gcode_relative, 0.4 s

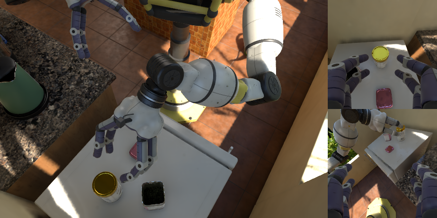R 533 -177 257, 50 61 -62, 53 -78 -34, 202, tips 29 -117 235, 29 116 235, -29 116 235, -29 -116 235. L 952 9 163, 65 -29 -70, -40 -91 0, 95, tips 29 61 234, 29 -60 234, -29 -59 234, -29 59 234. Camera 1144 221 933, -48 -14 -87, -28 96 0

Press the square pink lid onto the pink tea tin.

T1 G91 G1 X-0.1 Y0.0 Z0.0
T2 G91 G1 X-72.1 Y24.6 Z-33.7 A0.0 B0.7 C4.8 S100.6
T2 M100 (thumb) 0.0 0.2 -0.5
T2 M100 (index) 0.0 -0.5 -0.5
T2 M100 (middle) 0.0 0.3 -0.5
T2 M100 (ring) 0.0 -0.3 -0.5
